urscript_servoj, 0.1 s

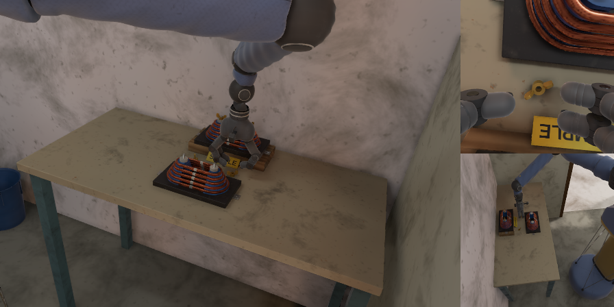R joints 75 77 -102 92 -63 -5 30, 603 -702 46, 1 0 -100, 26 96 0, 40, tips 0 -32 159, 15 31 160, -15 31 160. Torso joints 845. Base. Camera -435 -689 702, 86 0 -51, 5 -99 9
servoj([1.3137, 1.3442, -1.7837, 1.6036, -1.1002, -0.0805, 0.5155])
rq_move(187)
set_thumb([0.000, -0.032, 0.159])
set_index([0.015, 0.031, 0.160])
set_middle([-0.015, 0.031, 0.160])
set_torso([0.845])
set_base([0.000, 0.000, 0.0000])

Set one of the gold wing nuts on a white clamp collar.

servoj([1.3097, 1.3420, -1.7821, 1.6009, -1.0985, -0.0798, 0.5323])
rq_move(189)
set_thumb([0.000, -0.030, 0.158])
set_base([0.000, 0.000, -0.0001])
